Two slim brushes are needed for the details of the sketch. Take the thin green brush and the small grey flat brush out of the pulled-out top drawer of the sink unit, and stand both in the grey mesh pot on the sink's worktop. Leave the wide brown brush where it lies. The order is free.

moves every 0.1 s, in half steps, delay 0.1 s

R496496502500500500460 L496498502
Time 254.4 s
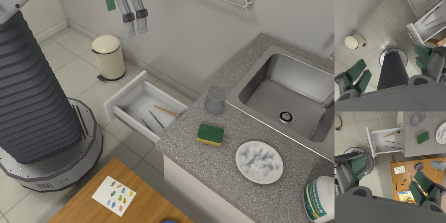C554 R481585380500600500546500411112e409556315 L442590480500600500547500412112e371541551

R498510501500502500460
R503532501500504500460
R508554503500510500460
R513568503499520498460 L497496499
R514576502499530498474
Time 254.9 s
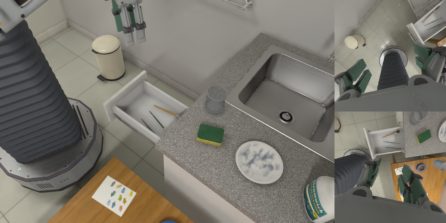C554 R483594380499600500541500409053e409557315 L442590480499600500547500412112e371541551

R512578501501534497500
R512580501501536497500
R513578503501538497500
R513578503499538498500
R514580502498538496500
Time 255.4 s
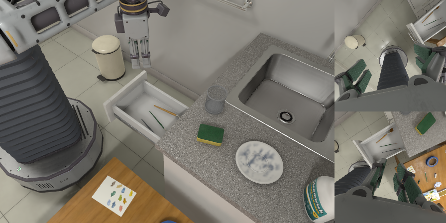C554 R487616380500600499509499400030e409559315 L442590480500600500547500412112e371541551

R515580504500536496500
R514580502501536497500
R513578503501538497500
R513578503501538497500
R513580503501538497500
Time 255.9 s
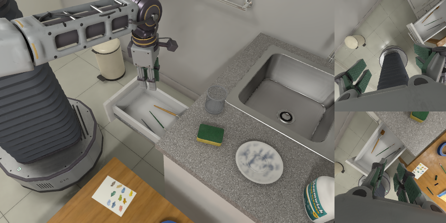C554 R492639381502600498474499404030e414559318 L442590480500600500547500412112e371541551

R514578502499536498500
R513578503499536498500e536500536
R513578503500538496500e537502538
R513576503500538496500e537506538
R512580501501536497500e538510541
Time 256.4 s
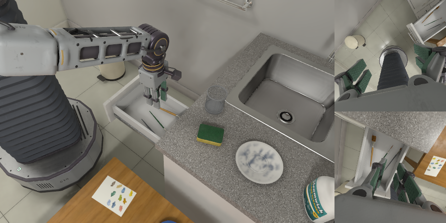C554 R496662381502600497442499419030e422560325 L442590480500600500547500412112e371541551

R513580503501536497500
R513582503499536498500 L496496502
R513588503499530498500
R513590503501518497500
R510586502501508497500
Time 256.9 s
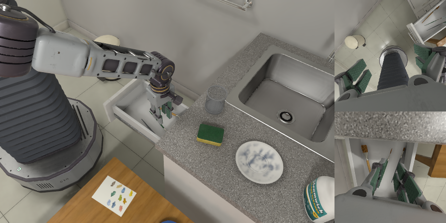C554 R500687381502600495420499440030e432565337 L442590480500600500547500412112e371541551

R505572502
R504556503
R501540502
R498522501
R496506502
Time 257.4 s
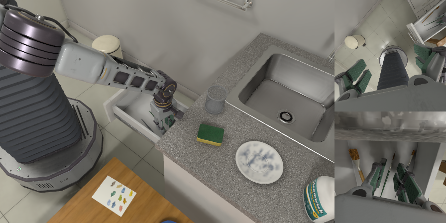C554 R502704381503600496419500442030e437575347 L442590480499600500547500412112e370541551

hold
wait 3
R497494499
R496492500
R496492500
hold
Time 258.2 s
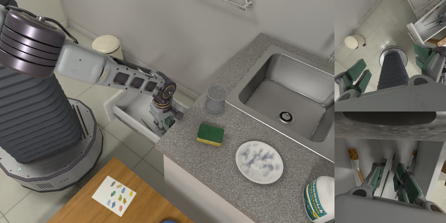C554 R502704381503600496419500442030e437576347 L442590480499600500547500412112e371541551

hold
hold
R496498502
R496504502500502500500
R496506500
R496506500
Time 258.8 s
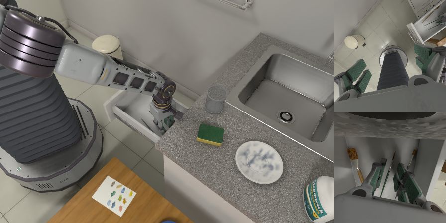C554 R502705381503600496418500442030e437576348 L442590480499600500547500412112e371541551

R496506500
R496508502
R496508502
R496496502
hold
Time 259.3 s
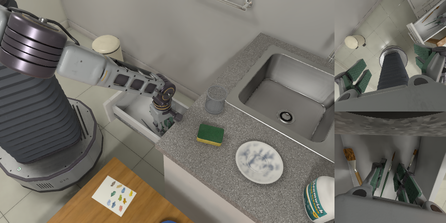C554 R501707381503600496418500443030e437578349 L441590480500600500547500412112e371541551

R500496500
hold
hold
hold
R496498500499500498470
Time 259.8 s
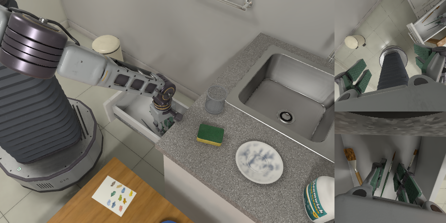C554 R501707381503600496418500442030e437578348 L442590480499600500547500412112e371541551

hold
R496500502500500500500
hold
R498498501
hold
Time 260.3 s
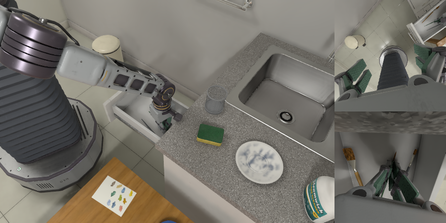C554 R501707381503600496418500442005e437578348 L441590480499600500547500412112e371541551

hold
R496476504
R493452508499500498500e490486476
R493426508496500496500
R491412509489498492500
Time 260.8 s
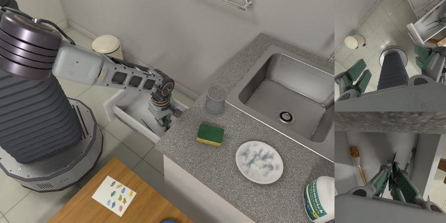C554 R500701382504600495418500442005e436576345 L442590480499600500547500412112e371541551

R495402512481496485500
R496398511476494479500
R501400511472492476500
R504400509472492476500e491486487
R511398508472494476500e497486495
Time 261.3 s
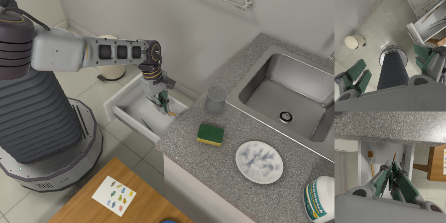C554 R500675385522595477422503438005e431565336 L441590480499600500547500412112e371541551

R517398507471494474500e504480504
R526400507471494474500
R534402505471494474500
R541408502472494476500
R550412502472492476500
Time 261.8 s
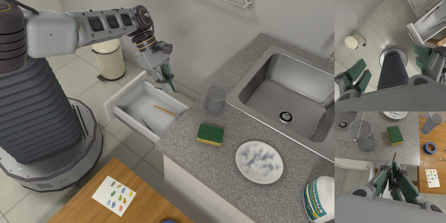C554 R507649387545579457427505432005e430561335 L441590480499600500547500412112e371541551

R562420498471492474500e525484537
R570430496471492474500e528484542
R579440492473494473500e527486545
R582452490474494475500
R587460490474492475500e524512544
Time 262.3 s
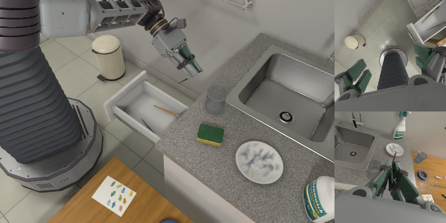C554 R527631385563553444432503426005e436557343 L441590480499600500547500412112e371541551

R584468489475492477500e524524544
R574482488479494481500
R564490490487494487500
R552492492494496492500
R537494493
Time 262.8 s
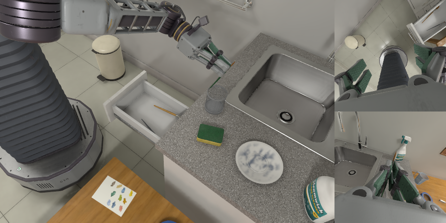C554 R548626382573531440436500423005e441561353 L442590480499600500547500412112e371541551

R516498496
R502498499
hold
hold
R496514502
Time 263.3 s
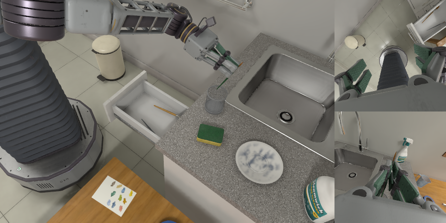C554 R552625382574531440437500423005e442562355 L441590480499600500547500412112e371541551

R496532504
R492550506e512522532
R491556504
R492556506
R491554504500500500500
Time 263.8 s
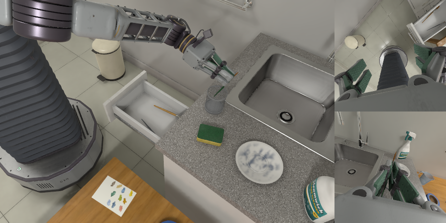C554 R551638383574531440437500423005e443565360 L442590480499600500547500412112e371541551

R491544504
R493534504
R494524505
R495516503500500500516
hold
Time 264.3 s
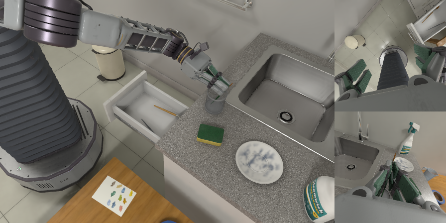C554 R550649384574531440437500423005e444572364 L442590480499600500547500412112e371541551

R496498500
hold
hold
hold
R475490504e502494499
R451484504501500502500e496482479
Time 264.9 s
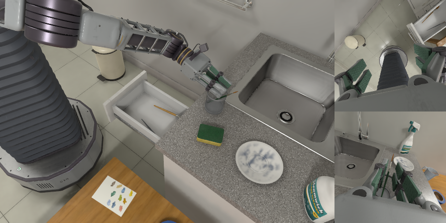C554 R550650384574531440437500423022e444573365 L442590480499600500547500412112e371541551

R430480504506502508500e488476457
R419480503513504513500e481474445
R415480504521506519500e480474443
R416484506525506523500e476478443
R416488506527506527500e471486443
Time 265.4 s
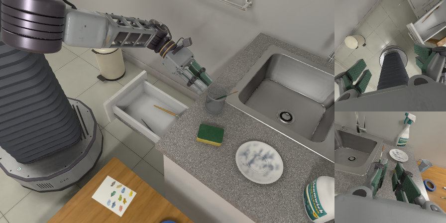C554 R532646385569543442435502424022e440565351 L441590480500600500547500412112e371541551

R419486507527508527500e473480451
R416500506527508527500
R416506506527506527500
R418510505527506527500
R419522507527506527500
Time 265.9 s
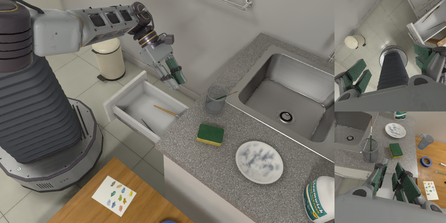C554 R510645387552571453430504428022e431562335 L442590480499600500547500412112e371541551

R425534506527508527500
R429544506528508529500
R439554508528506529500
R449562505527506527500
R459568503527506527500e496508496
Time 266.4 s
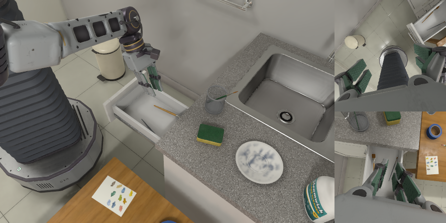C554 R491656388529591472425504433022e423564327 L441590480499600500547500412112e371541551

R468572503529506526500e501508502
R476574505529506526500e511514513
R480580505526506525500e516518519
R487588502518504518500e523526529
R492594502512502510500e530528538
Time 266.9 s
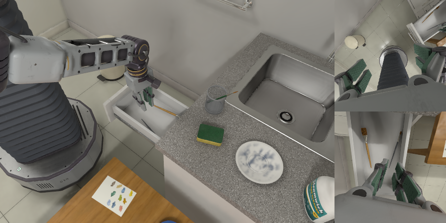C554 R483677389505600495421501439022e424567327 L441590480499600500547500412112e371541551

R496586500
R498568501
R496552500
R496538500
R498518501
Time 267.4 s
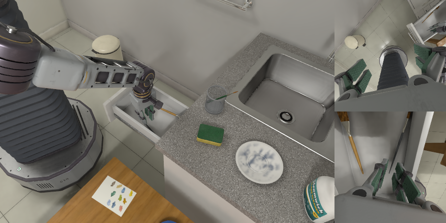C554 R483699389500600500420500439022e430574336 L442590480499600500547500412112e371541551

hold
hold
hold
R496504497
R496514496500502500500
R496518496
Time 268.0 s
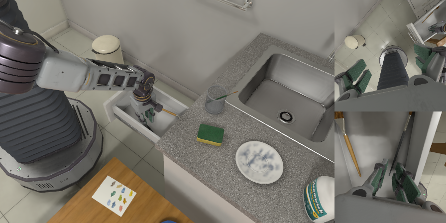C554 R483703389500600500421500439022e430576337 L441590480499600500547500412112e371541551

R496514497
R497510499
R496506502500500500478
R496502502
R498500501
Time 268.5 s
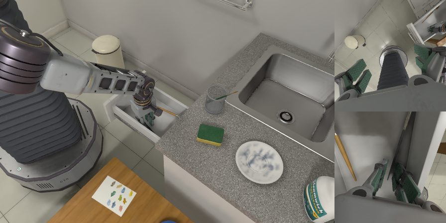C554 R482707389500600500420500440022e431578339 L442590480499600500547500412112e371541551

hold
R498498501
hold
hold
R497494504500496500500
R496492506500492500500
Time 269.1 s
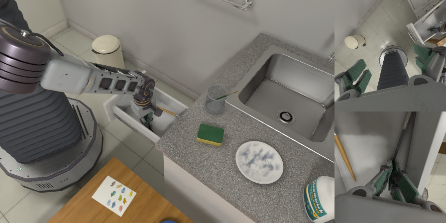C554 R482708389500600500420500440004e431578339 L441590480499600500547500412112e371541551

R494492510499486498500
R493494513499480498500
R492496515500478500500
R492496515500478500500
R495498512500482500500e510500515
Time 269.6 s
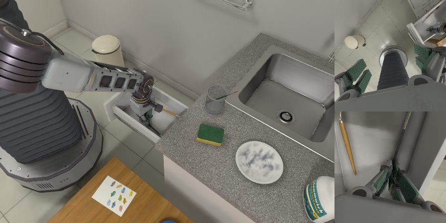C554 R481707391500600500430500429004e432578339 L441590480499600500547500412112e371541551

R496498506500490500524
R497496504500496500500
hold
hold
hold
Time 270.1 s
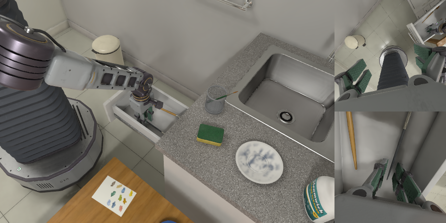C554 R481707393500600500436500423031e432577341 L442590480499600500547500412112e371541551

hold
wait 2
R505494493
R517492485
R531490473
R544490462
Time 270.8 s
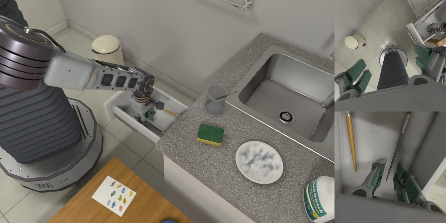C554 R483707391500600500436500423030e432577340 L442590480499600500547500412112e371541551

R550492457
R547496459
R538498465
R524500477499502498500
R511502490
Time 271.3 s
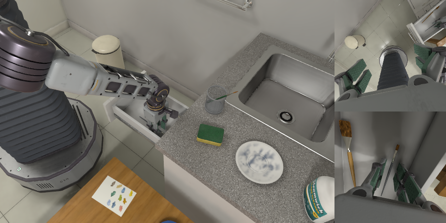C554 R495706381500600500436500423030e432579341 L442590480499600500547500412112e371541551

R502500499499500498470
R498500501
R497500499500500500500
hold
hold
